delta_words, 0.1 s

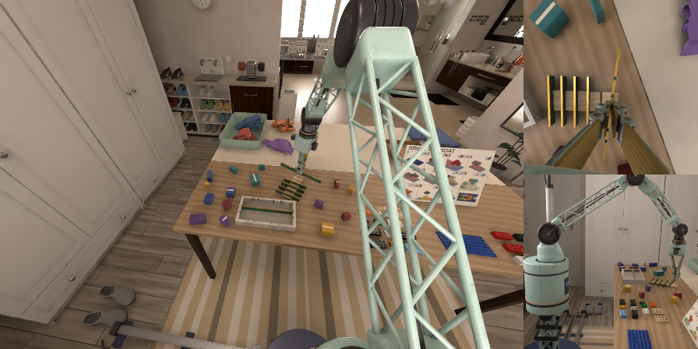R 235 704 813, 0 100 0, 60 0 80, 4. Base. Camera 783, 0 67 74, 100 0 0

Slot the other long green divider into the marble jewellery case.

R left 21 up 13 near 29 tipnear 1 cw 17 close 4 B500500500
